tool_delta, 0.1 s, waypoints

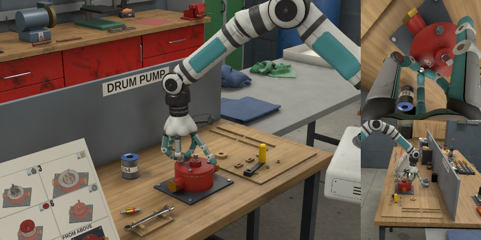R 4 696 1509, 7 100 -5, -74 2 -67, 13, tips 0 -15 133, 102 -33 138, 9 12 133, -9 12 133, -103 -33 138. Base. Camera 1613, 0 35 94, 100 1 0

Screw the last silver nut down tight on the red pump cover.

R500500499506498431501t500501500i508496492m500500500r500500500l491497492 B500500500
